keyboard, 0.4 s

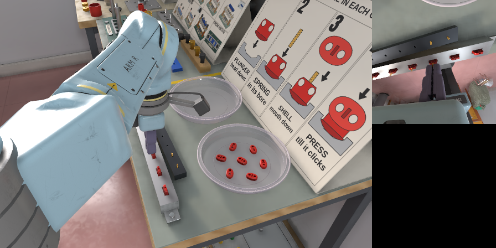R -73 394 389, -5 99 -9, 32 -7 -95, 1. Base. Camera 445, -1 66 75, 100 2 0

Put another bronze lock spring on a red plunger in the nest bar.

> a1 f3 s2 i4 l2 z15
